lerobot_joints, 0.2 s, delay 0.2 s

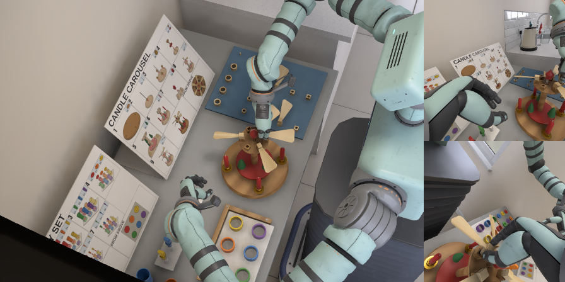R joints 73 48 -78 115 112 -56 -15, 332 -15 1037, -1 1 -100, -24 97 1, 2, tips 13 28 104, 14 48 106, 5 38 53. L joints 35 68 -36 106 125 -60 21, 424 198 1068, -34 -51 -79, -84 55 1, 16, tips 13 -25 105, 18 -54 105, 3 -53 105. Torso joints 365. Base. Camera 105 699 2453, 23 -41 -89, -93 -35 -8
{"right_j1.pos": 72.8, "right_j2.pos": 48.3, "right_j3.pos": -77.7, "right_j4.pos": 115.2, "right_j5.pos": 112.0, "right_j6.pos": -55.9, "right_j7.pos": -15.0, "right_grip.pos": 3, "right_thumb_x.pos": 13.1, "right_thumb_y.pos": 28.2, "right_thumb_z.pos": 104.4, "right_index_x.pos": 13.7, "right_index_y.pos": 47.9, "right_index_z.pos": 105.6, "right_middle_x.pos": 5.3, "right_middle_y.pos": 38.3, "right_middle_z.pos": 52.8, "left_j1.pos": 34.5, "left_j2.pos": 68.5, "left_j3.pos": -36.3, "left_j4.pos": 105.6, "left_j5.pos": 124.8, "left_j6.pos": -60.3, "left_j7.pos": 21.2, "left_grip.pos": 20, "left_thumb_x.pos": 12.8, "left_thumb_y.pos": -24.8, "left_thumb_z.pos": 104.8, "left_index_x.pos": 17.7, "left_index_y.pos": -53.7, "left_index_z.pos": 105.3, "left_middle_x.pos": 3.3, "left_middle_y.pos": -53.5, "left_middle_z.pos": 105.0, "t1.pos": 365.3, "forward.pos": 0.0, "left.pos": 0.0, "turn_left.pos": 0.0}

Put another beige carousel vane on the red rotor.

{"right_j1.pos": 71.8, "right_j2.pos": 47.7, "right_j3.pos": -78.2, "right_j4.pos": 114.6, "right_j5.pos": 110.7, "right_j6.pos": -55.3, "right_j7.pos": -15.4, "right_grip.pos": 0, "right_thumb_x.pos": 14.6, "right_thumb_y.pos": 38.3, "right_thumb_z.pos": 101.4, "right_index_x.pos": 15.3, "right_index_y.pos": 37.5, "right_index_z.pos": 101.8, "right_middle_x.pos": 5.2, "right_middle_y.pos": 37.7, "right_middle_z.pos": 53.4, "left_j1.pos": 34.5, "left_j2.pos": 68.5, "left_j3.pos": -36.3, "left_j4.pos": 105.6, "left_j5.pos": 124.8, "left_j6.pos": -60.3, "left_j7.pos": 21.2, "left_grip.pos": 21, "left_thumb_x.pos": 12.8, "left_thumb_y.pos": -24.8, "left_thumb_z.pos": 104.8, "left_index_x.pos": 17.7, "left_index_y.pos": -53.1, "left_index_z.pos": 105.8, "left_middle_x.pos": 3.3, "left_middle_y.pos": -53.4, "left_middle_z.pos": 104.9, "t1.pos": 365.3, "forward.pos": 0.1, "left.pos": 0.0, "turn_left.pos": 0.0}
